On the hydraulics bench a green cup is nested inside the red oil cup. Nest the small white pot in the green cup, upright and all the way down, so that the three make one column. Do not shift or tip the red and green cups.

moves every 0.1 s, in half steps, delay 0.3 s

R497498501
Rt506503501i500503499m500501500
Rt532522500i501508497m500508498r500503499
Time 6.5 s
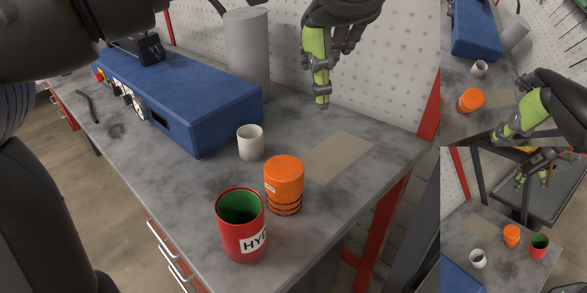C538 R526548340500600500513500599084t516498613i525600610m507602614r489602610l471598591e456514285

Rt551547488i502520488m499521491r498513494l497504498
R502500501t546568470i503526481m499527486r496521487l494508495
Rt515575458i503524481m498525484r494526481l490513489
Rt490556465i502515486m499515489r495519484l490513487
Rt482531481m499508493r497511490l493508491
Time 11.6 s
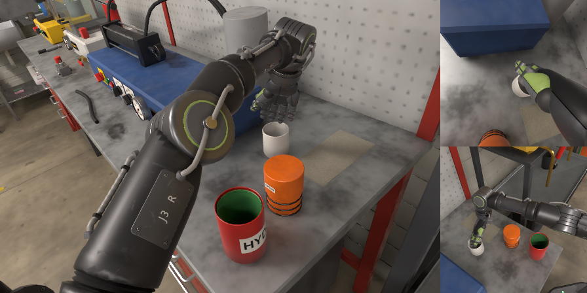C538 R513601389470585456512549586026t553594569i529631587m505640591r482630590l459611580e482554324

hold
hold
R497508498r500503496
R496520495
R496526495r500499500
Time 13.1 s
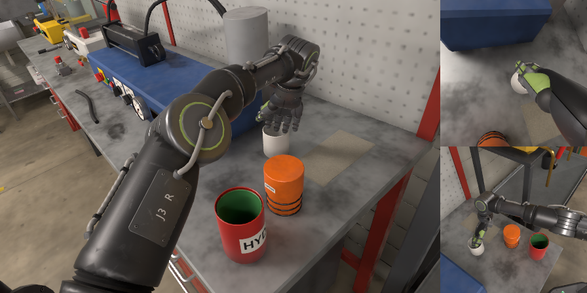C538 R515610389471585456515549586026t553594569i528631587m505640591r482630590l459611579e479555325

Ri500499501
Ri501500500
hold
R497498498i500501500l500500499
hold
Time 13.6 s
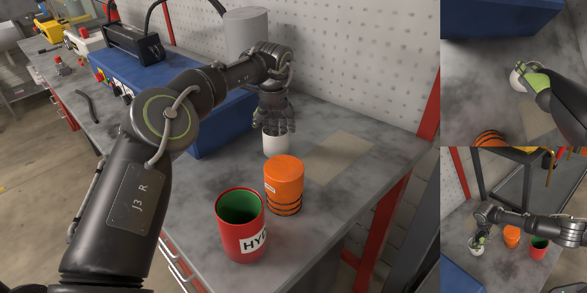C538 R513613389485586452524550583026t553594569i528631587m505640591r482630590l459611579e471553327

hold
Rt501500500i501500500r500502498
Rt504498501i502500499m500501499
Rt508494504i503502498m500502498r498503496l498502497
Rt510489509i505502497m501502497r497503496l496503496
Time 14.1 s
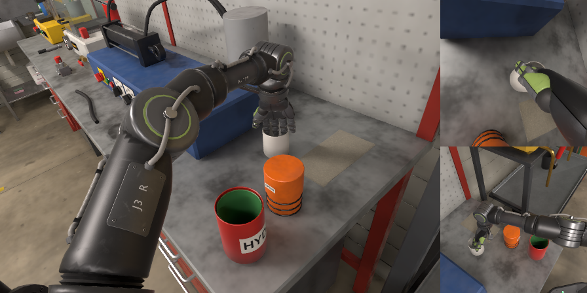C538 R513613389485586452524550583026t553594569i528632587m505640591r482630590l459611580e471553327

Rt508489509i505502496r497503495l493503495
Rt505492506i503501498m501501499l493502495
Rt502495503r496503496
Rt501497502i504502497r496504494
Rr495504494
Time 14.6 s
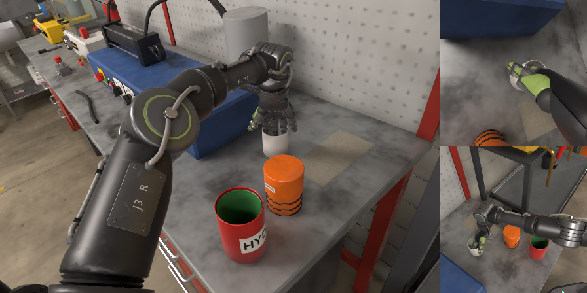C538 R513613389485586452524550583038t564583577i530633586m506641591r482633587l454613576e471553327

Ri505503495r495502496
R498494499r494501497
R498486499i506501497
R497476498i506500499r495499501
R496460495t499501499i505499501m500499501r496497505l500501498
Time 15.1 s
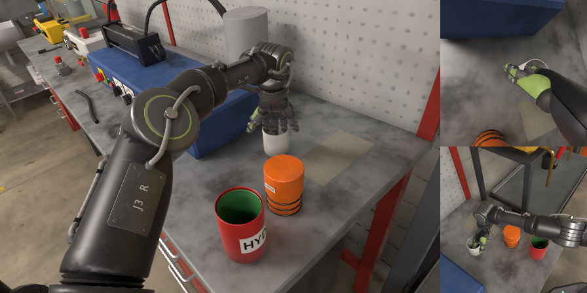C538 R513613389485586452524550583043t565580580i530634584m506643588r481636583l451612577e471553327

R494442491t498502499i504498502m500498503r496495506l500500499
R494426481501496498500t497503499i503497504m500496505r497494506l501499501
R493416468501490498500t496503499m500496505r497495505
R492410451503480499500i503495505m500496505r497492508l501500500
R491412438503472502500i503497503m500497503r498492507l500500499
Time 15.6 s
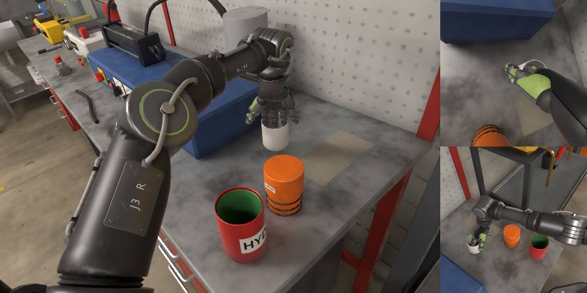C538 R513604388485586452524550583040t564581579i531632586m506642590r481632587l451611578e471551326

R492422429503466502500t498501499i503496504m500496503r498492507l500500499e470442463
R493434425503464502500t497502499i502496504m500497502r498494505e468448461
R493446425504464501500i502495504m500494506r498492506l500500499
R492456427504464501500t497502499i502497502m500492507r498494504
R494464428504462501500t499501499i502497502m500492506r498494503
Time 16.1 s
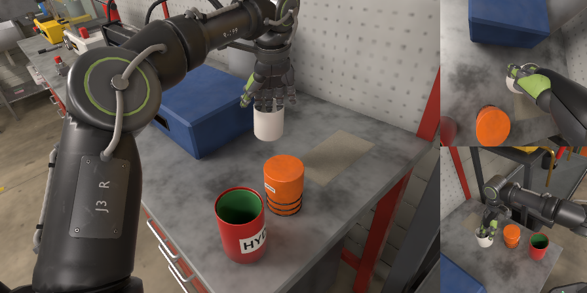C538 R512584375495588452505548588031t560584578i531627593m506635597r482622597l453608581e464536319

R494470428503462502500i502495503r499495502l500501499
R492474429503462502500t508495502i503502498m500504496r497510492l500499501
R491480431503464502500t507495503r496513491
R490484433504464501500t507495502i504506495r495513490l500499500e484478460
R490486433504464501500i504504496r495507493e484480460
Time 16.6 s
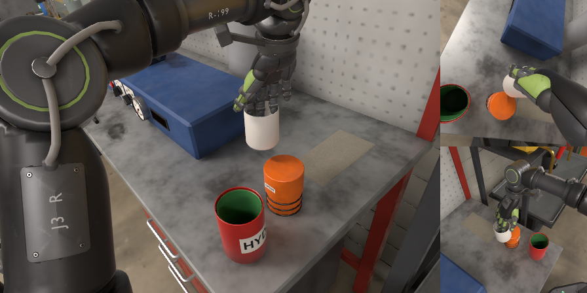C538 R511574357509590457476544587021t558586577i531619598m506626604r482614603l453607583e458524307

R492490434503464502500r495504495e487482459
R489494434503464502500i505501499r495502497
R489500434503462502500i505500500r495500499
R488504436504464501500i506498500r494499500
R486508442503470499500i506499499r494498501
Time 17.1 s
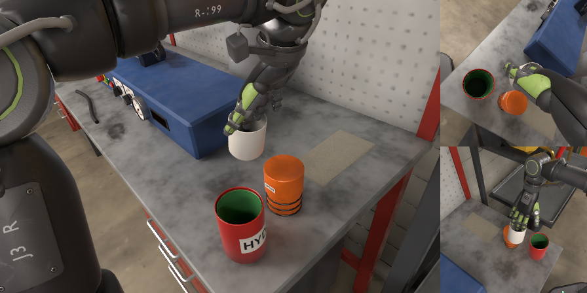C538 R509571340520592465449540576033t565580579i531626593m506632599r480629591l454604585e454518296

R486512449502476501500i507498500r493498501e480496479
R486516457r493498502e473502496
R486518467i507498501r493498501e473504504
R490518479500500500500i508498501r492498501e482504502
R494514491
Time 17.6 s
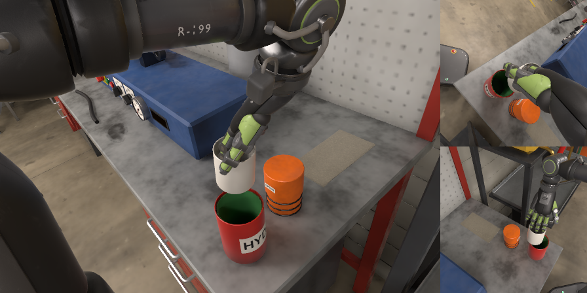C538 R507574325528593475430538561032t566580579i531625593m506632599r481627593l454604585e450515286

R497506498r491499500
Ri508499499
Ri509500499r490499499
Rr490499499
hold
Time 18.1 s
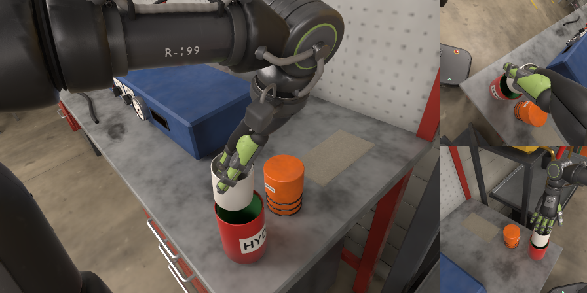C538 R505577322528593475430537561031t566580579i532623595m506632599r481624596l453604585e446516287

Ri510500499r489500499
hold
Rr488499499
Ri511501497
Ri512501496r488499498
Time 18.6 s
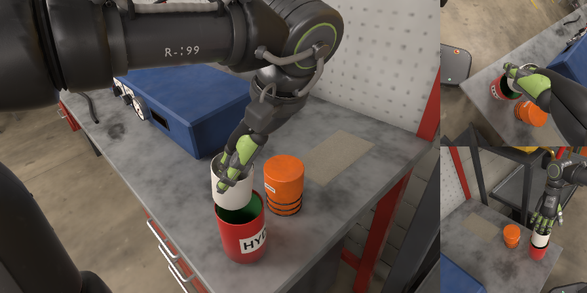C538 R505577322528593475430538561032t566580579i532624595m506632599r481625596l453604585e446516287

Ri512501496r487499498
Ri512500496r487499498
Ri513501495
Ri513501494r486499498
R498496503496496495500
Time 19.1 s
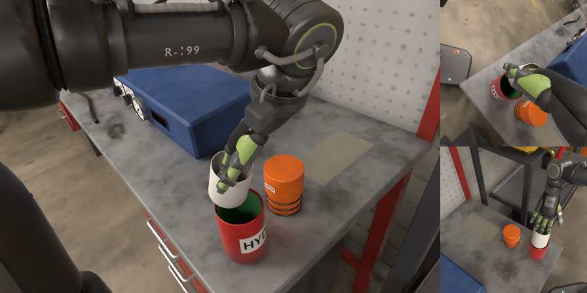C538 R505577322528593475430538561032t566580579i532624595m506632599r480624595l453605585e446516287

R501492506492490487500i514500494
R503490509490484483500i513499496r485499498
R503490509488482482500i514498498
R503492509488484482500i514499498e495500497
R502492508488484482500r484499499e497498491
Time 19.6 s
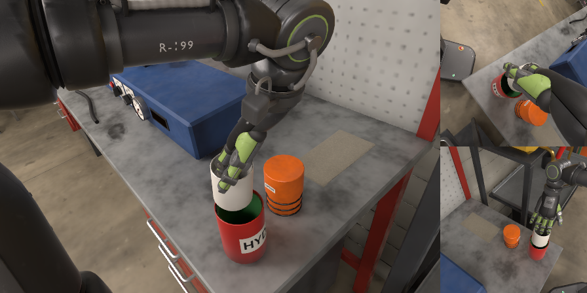C538 R506576322534590473430544556032t566580579i532625592m506632599r480625595l453605584e445516287

R499492504493488488500i515499499
Ri515498500r484498499
Ri515497501r484496499
R497500501500500500500i515496501r483497499
Ri515496501r483497498
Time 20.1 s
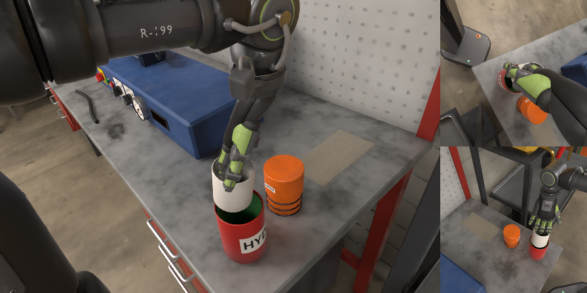C538 R507575324549582470430557543033t566580579i532625592m506632599r480626595l453605584e443517287

hold
Ri516497499r483498497
R498498499r483498497
Rr482499497
R499498497499500502500i517498498
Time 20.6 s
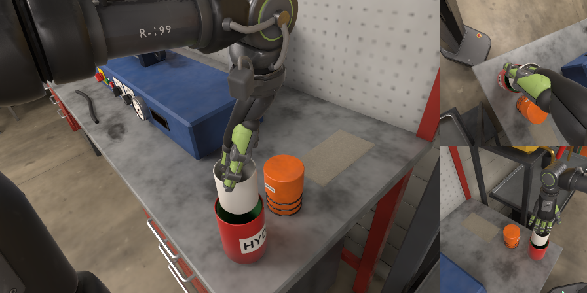C538 R507575325549582470430557542031t566580579i532622596m506632599r480624596l453605584e443517287

R501502496i517498497
R501512496
R499526497r481499496
R497538501i518498498
R497548501i518498498
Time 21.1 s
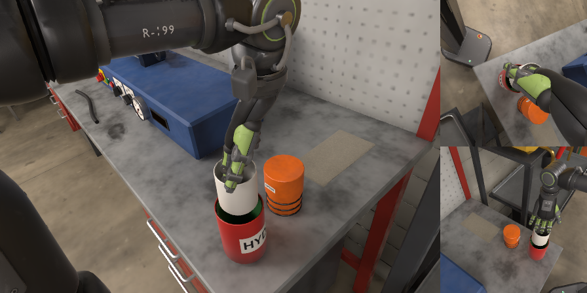C538 R508575324549582470430557542031t566580579i532623595m506632599r480624596l453605584e443517288

R494558501
R494564501500500500500
R494564501i519497498r480498497e505506521
R497562501
R497558501
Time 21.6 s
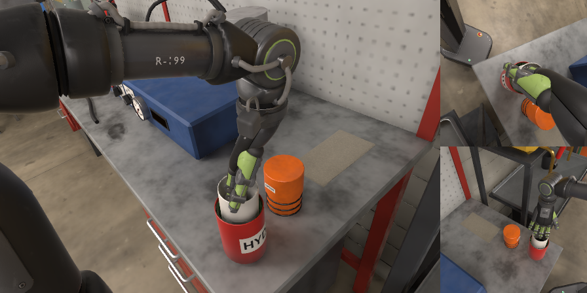C538 R508586324548582469430557542032t566580579i532624595m506632599r480625595l453605584e444517289

R497552501i519497497
R497540501r479498496
R497528501i520497496
R497518501
R498510499
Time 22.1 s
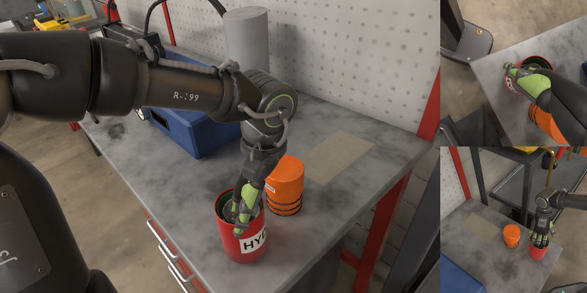C538 R508602324549582469430558542032t566580579i532624595m506632599r480624596l453605584e447518294

R498504499r479498495
Ri521496498r478498495
hold
Rr478498496
hold
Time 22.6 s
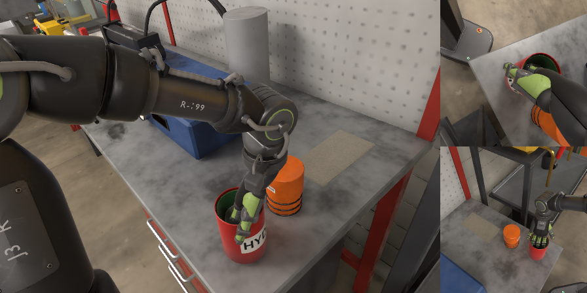C538 R508606324548582469430557542032t566580579i532624594m506632599r480624595l453605584e449518295

hold
Ri522495498r477497496
Ri501500500r499499501l500499500
Rt498504497i500502498m500502499r499500500
Rt496507494i498502498m500504497r500503498l501503497
Rt491511492i498506494m499507494r500504496l502506495
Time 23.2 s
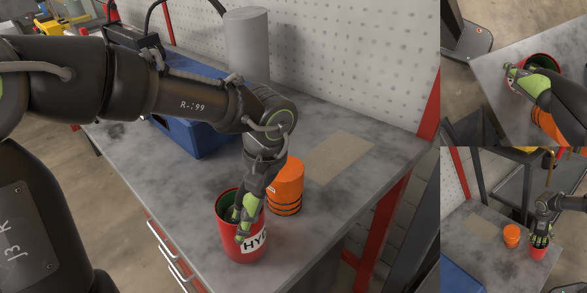C538 R508606324548582469430557542032t566580579i532624595m506632599r480625595l453605584e449518295

Rt490511493i498505495m499506493r501503497l504508493
Ri499504495r501504496l504507493
Ri499503497m500502497r501505495l501506494
Rt497502499l502505494
Rt497502499i500501499m500502497l502504495
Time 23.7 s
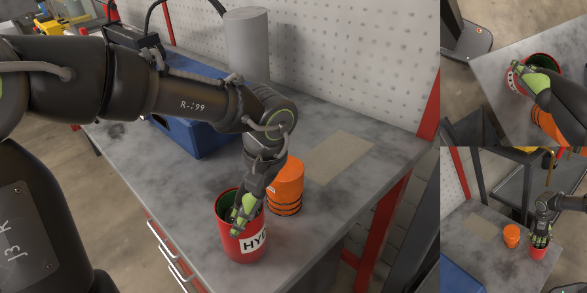C538 R508606324548582469430557542027t558591571i529629589m505639593r481628592l457608582e449518295

Rt496502499
R501498498t494503499l502503496
R510498492t493503500
R514494490t493503500l502503496
R509486494l502502496
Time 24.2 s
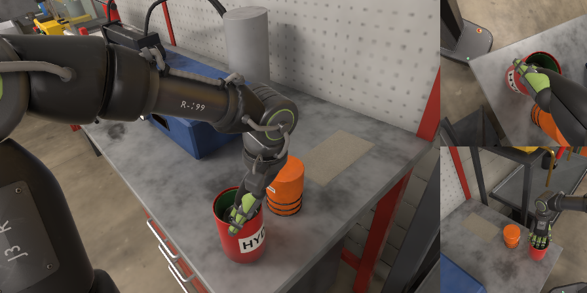C538 R508606324548582469430557542026t557593569i529631587m505638594r482632588l458612578e449518295

R504472498l502502496
R501458498t494502501l502502496e486500493
R502442497t496501501l501502496
R506424495t500500501l500501496
R512412489l498502497
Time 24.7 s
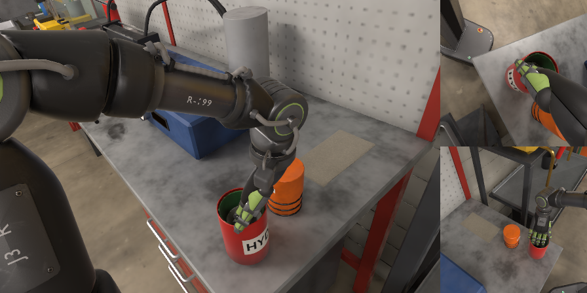C538 R511603323548582469430557542024t554595568i529631587m505638594r482632588l460613577e450518294

R519404486t501500500l498500500
R523406484l499498502e506494487
R526416484t501500500
R525434485l500498502
R522450486
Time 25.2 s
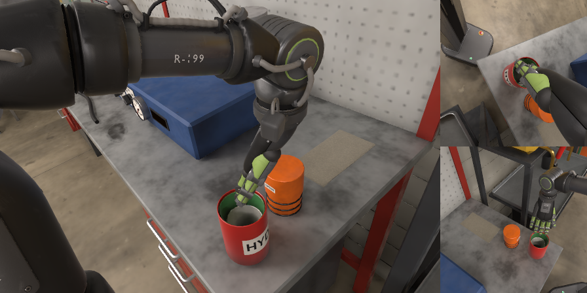C538 R514582321548582470430557542025t554594569i529631587m505638594r482632588l459615574e448516289

R514472490
R505488496t499500500
Rt498501500
hold
hold
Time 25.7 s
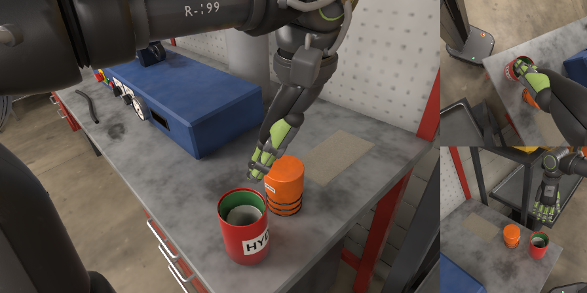C538 R519569317548582470429557542025t555594569i529631587m505638594r482632588l459613577e451515287

hold
Rt501500500
hold
hold
Rt498501500
Rt497501500
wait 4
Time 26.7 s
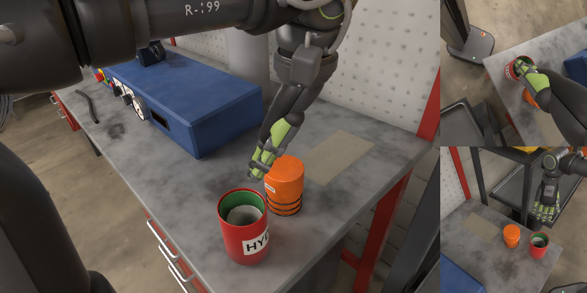C538 R519569317548582469430557542025t554594569i529631587m505638594r482632588l459613577e451515287

hold
hold
hold
hold
hold
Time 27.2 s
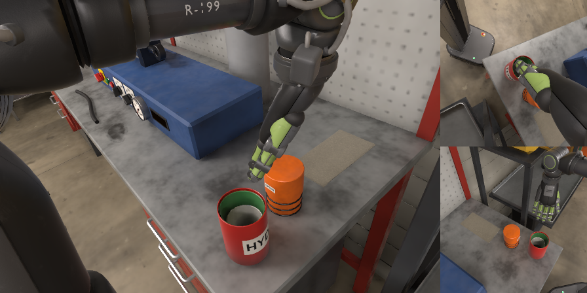C538 R519569317548582469430557542024t553594569i529631587m505638594r482632588l459613577e451515287

done
